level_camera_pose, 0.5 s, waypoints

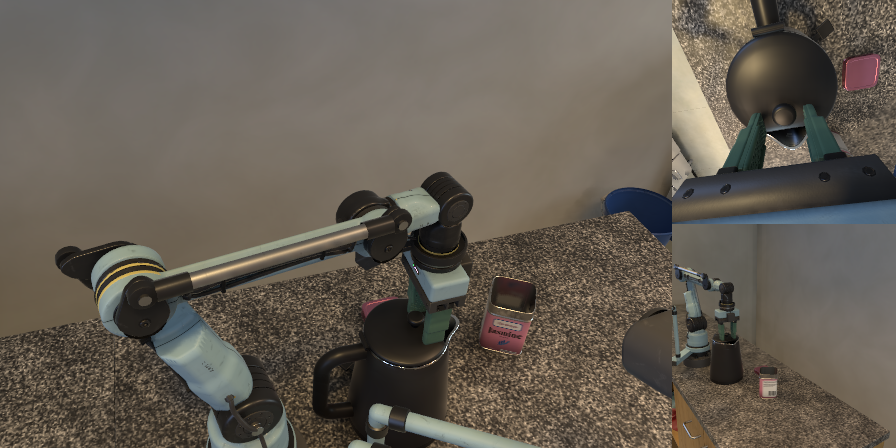R 126 645 535, 0 100 0, -28 0 96, 44. Camera 862, 0 66 75, 100 0 0
R531661384500600500472500596044

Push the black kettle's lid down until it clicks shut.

R536654389499600500472500596084
